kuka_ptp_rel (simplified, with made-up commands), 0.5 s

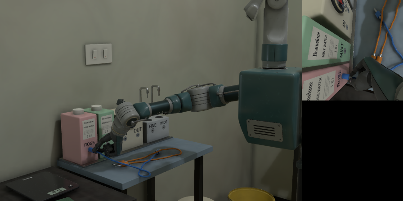R joints 77 2 -89 71 -139 78 22, 677 142 65, 78 44 -45, -5 -68 -73, 0, tips 11 39 124, 16 56 126, 7 45 63, -10 42 56, -22 42 51. Torso joints 607. Base. Camera -348 1140 511, 60 -78 -18, -80 -60 -1

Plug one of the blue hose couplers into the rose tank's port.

PTP_REL {A1 -0.24, A2 0.37, A3 -0.34, A4 1.97, A5 -0.51, A6 0.92, A7 1.40}
GRIP(0.5)
SET_thumb({thumb_x -1.3, thumb_y -8.2, thumb_z 3.9})
SET_index({index_x -1.2, index_y 7.0, index_z 5.1})
SET_middle({middle_x 0.0, middle_y 0.0, middle_z 2.1})
SET_ring({ring_x 0.5, ring_y 0.5, ring_z 0.5})
SET_little({little_x -0.3, little_y 0.0, little_z 1.0})
SET_base({forward 0.6, left -0.1, turn_left -0.05})
